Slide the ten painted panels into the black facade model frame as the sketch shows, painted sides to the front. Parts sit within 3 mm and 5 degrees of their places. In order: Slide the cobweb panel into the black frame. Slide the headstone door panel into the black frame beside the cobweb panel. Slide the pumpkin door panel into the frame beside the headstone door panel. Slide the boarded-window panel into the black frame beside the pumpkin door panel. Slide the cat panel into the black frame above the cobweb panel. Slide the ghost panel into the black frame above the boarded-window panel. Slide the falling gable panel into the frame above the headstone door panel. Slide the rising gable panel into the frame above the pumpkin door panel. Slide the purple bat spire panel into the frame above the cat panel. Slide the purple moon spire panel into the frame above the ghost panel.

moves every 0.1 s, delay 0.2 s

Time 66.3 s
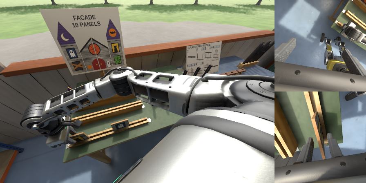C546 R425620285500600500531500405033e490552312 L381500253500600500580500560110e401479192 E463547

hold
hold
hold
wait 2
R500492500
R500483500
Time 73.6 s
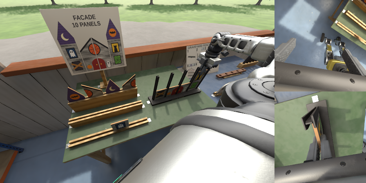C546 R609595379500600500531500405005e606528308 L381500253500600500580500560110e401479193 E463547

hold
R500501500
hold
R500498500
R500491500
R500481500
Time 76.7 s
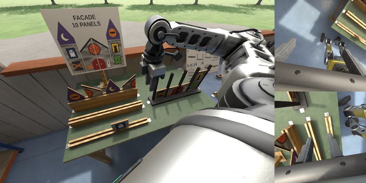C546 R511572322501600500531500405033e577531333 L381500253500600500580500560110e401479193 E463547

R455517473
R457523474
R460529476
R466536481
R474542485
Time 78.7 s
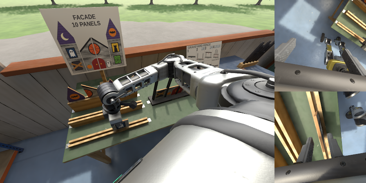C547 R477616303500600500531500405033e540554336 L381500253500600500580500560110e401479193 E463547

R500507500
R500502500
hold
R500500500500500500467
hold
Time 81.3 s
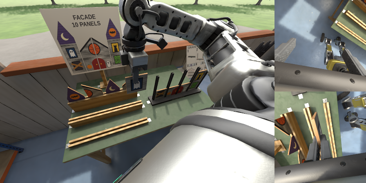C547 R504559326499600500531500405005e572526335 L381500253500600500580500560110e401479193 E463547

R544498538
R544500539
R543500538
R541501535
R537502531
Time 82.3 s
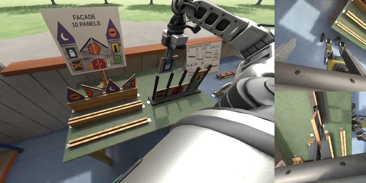C547 R540560357500600500531500405005e597528319 L381500253500600500580500560110e401479192 E463547

hold
hold
R499503499
R499505498
R500508499
R500510500
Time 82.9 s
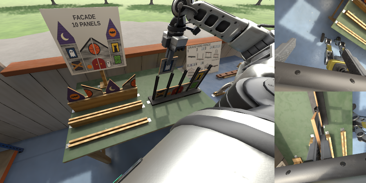C546 R540562357500600500531500405005e597528319 L381500253500600500580500560110e401479193 E463547

R500516500
R500522500
R500532500
R500539500
R500541500
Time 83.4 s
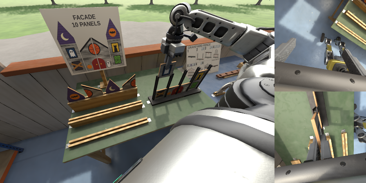C547 R540570357500600500531500405005e599529317 L381500253500600500580500560110e401479193 E463547

R499539500
R500534499
R500527500
R499518500
R499512500
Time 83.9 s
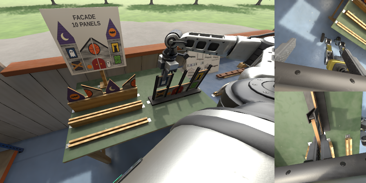C547 R540590357500600500531500405005e599530316 L381500253500600500580500560110e401479192 E463547

hold
R500502500
hold
hold
R500501500500500500528
hold
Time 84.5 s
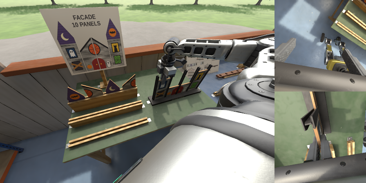C546 R540595357500600500531500405005e599531317 L381500253500600500580500560110e401479193 E463547

hold
hold
R500498500
R500490500
R500480500
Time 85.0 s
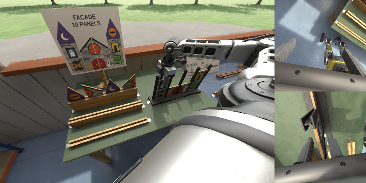C546 R540595357500600500531500405033e599531317 L381500253500600500580500560110e401479193 E463547

R500467500
R498457499
R486456497
R472462494e482497518 Le499500500
R459477491
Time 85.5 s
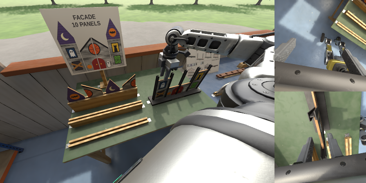C546 R540579357500600501531501405033e598530318 L381500253500600500580500560110e401479193 E463547

R450489489
R446498487499500500500
R445500487
R445501487
R445500487
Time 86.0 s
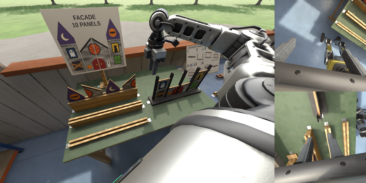C547 R516571351500600500531500405033e580530331 L381500253500600500580500560110e401479192 E463547

R445500487
R446500487e450497514
R446501487
R446501488
R446502487
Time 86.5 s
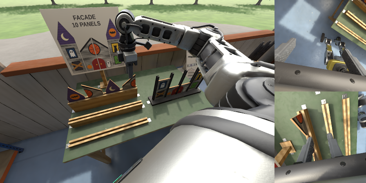C547 R487571344500600500531500405033e554530340 L381500253500600500580500560110e401479193 E463547

R446502487
R446504487
R447506488
R453509490
R462511492
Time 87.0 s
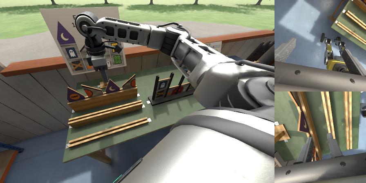C546 R458572338500600499531499405033e526530338 L381500253500600500580500560110e401479193 E463547

R475513494
R487512497
R495508499
hold
hold
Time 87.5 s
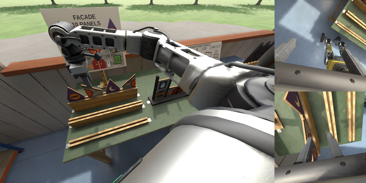C546 R443578334500600500531500405033e514532334 L381500253500600500580500560110e401479193 E463547

hold
B504500500
B516500500
B530500500
B538500500
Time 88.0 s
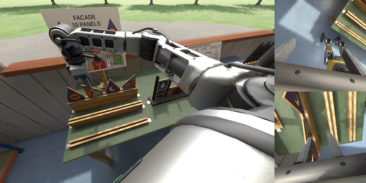C546 R443578335500600500531500405033e514532335 L381500253500600501580500560110e400479193 E463547

B533500500
B518500500
hold
hold
hold
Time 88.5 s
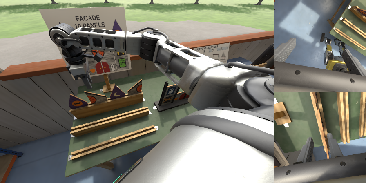C547 R443579334500600499531500405033e515532334 L381500253500600500580500560110e401479192 E463547

hold
hold
R500500500
hold
hold
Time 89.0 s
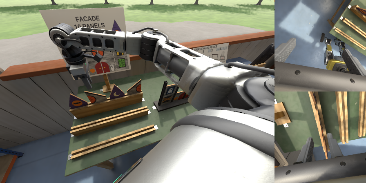C546 R443578334500600500531500405033e514532334 L381500253500600500580500560110e401479193 E463547

R500510500
R499520500
R499532500
R500539500
R500539500
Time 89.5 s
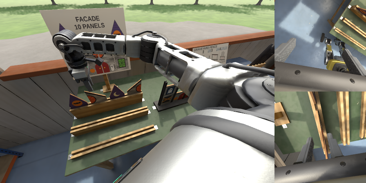C546 R442586335500600500531500405033e514535334 L381500253500600500580500560110e401479193 E463547

R500532500
R500523500
R500515500
hold
R500502499
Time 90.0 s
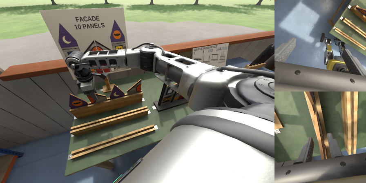C547 R443601335500600500531500405033e514542333 L381500253500600500580500560110e401479193 E463547

hold
R500500500500500500467
hold
hold
hold
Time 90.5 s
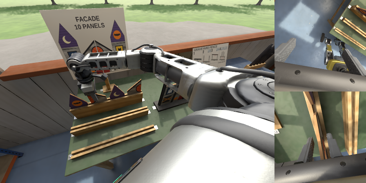C547 R443602334500600500531500405005e514543333 L381500253500600500580500560110e401479193 E463547

hold
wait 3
R500492500
R500483500
R500470500
R500459500
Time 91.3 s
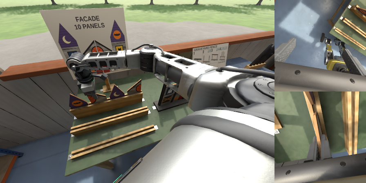C547 R443600334500600500531500405005e514541333 L381500253500600500580500560110e401479193 E463547

R501450500
R503446500
R513449502
R525455505
R540468508
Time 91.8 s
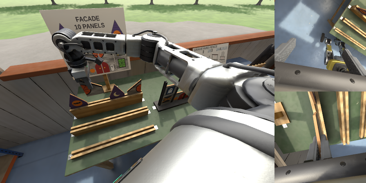C546 R443576334499600500531500405005e516529335 L381500253500600500580500560110e401479193 E463547

R550479509e546484512
R555487509e553488510
R556490509e554494506
R556493510
R557495510
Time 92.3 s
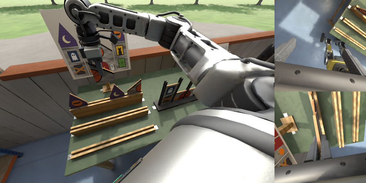C547 R467562338499600500531500405005e540523340 L381500253500600500580500560110e401479193 E463547

R557496510
R557498509
R557499510
R557499510
R556499510
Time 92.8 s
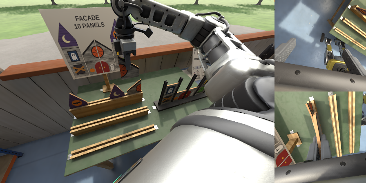C547 R497559343499600500531500405005e569524336 L381499253500600500580500560110e401479193 E463547

R556499509
R556500510
R557500510
R557500510
R557500510
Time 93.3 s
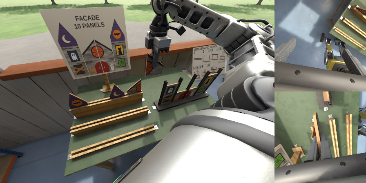C546 R527559349499600500531500405005e593527323 L381499253500600500580500560110e401479193 E463547

R556500510
R556500510
R557500510
R557500510
R556500509
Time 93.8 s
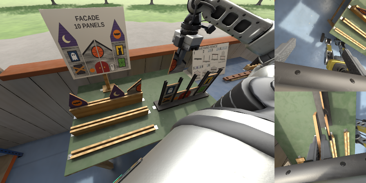C547 R557559354499600500531500405005e608528306 L381499253500600500580500560110e401479193 E463547

R555500509
R552501509e508492482
R546502508e506487485
R535503506e504488489
R523505504
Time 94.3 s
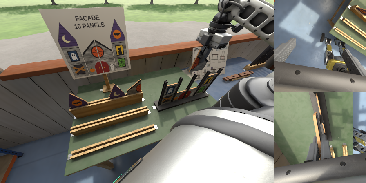C547 R586560359499600499531500405005e613526295 L381500253500600500580500560110e401479193 E463547

R512506503
R504506501
hold
hold
R499500500
